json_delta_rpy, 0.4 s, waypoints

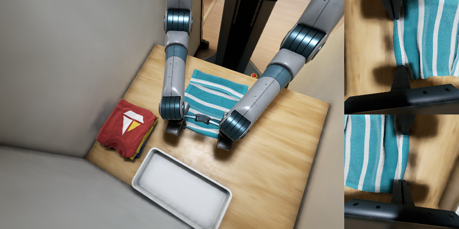R 596 -138 20, -7 5 -100, 100 -6 -7, 4. L 592 34 18, -9 -4 -99, -99 -4 9, 0. Camera 789 -23 812, -27 -21 -94, -31 94 -12

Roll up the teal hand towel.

{"right": {"position": {"x": -2.9, "y": -1.4, "z": -6.1}, "rotation": {"roll": -0.2, "pitch": 0.4, "yaw": -0.1}, "grip": 0.00}, "left": {"position": {"x": 1.4, "y": 0.3, "z": 11.7}, "rotation": {"roll": 0.4, "pitch": 2.9, "yaw": 0.0}, "grip": 0.23}}
